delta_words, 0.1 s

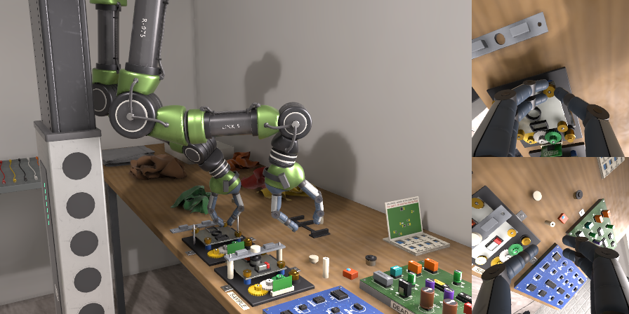R 150 382 1011, 41 91 -1, 91 -41 -9, 37, tips 0 -28 145, 12 27 146, -12 26 146. L -40 487 1296, -2 100 0, 100 2 9, 8, tips 0 14 144, 12 -11 145, -12 -11 145. Base. Camera 1330, 0 22 98, 100 2 0

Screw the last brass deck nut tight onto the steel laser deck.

R right 0 close 1t500500500i500500500m500501500 L right 1 up 2 cw 15 tipright 1 close 8t500498500i500501500m500501500 B500500500
